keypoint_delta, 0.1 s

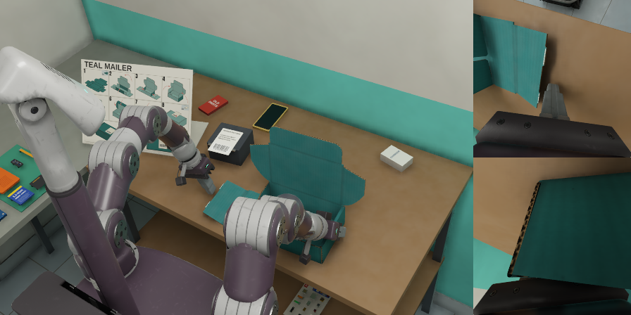R 141 1277 1016, 47 75 47, -85 22 48, 28. L -224 1285 1224, 32 94 -6, -83 31 47, 0. Base. Camera 1311, -8 69 72, 99 11 0

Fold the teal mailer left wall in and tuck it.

R499506499502498502502498502 L502500501495501501502499497 B500500500
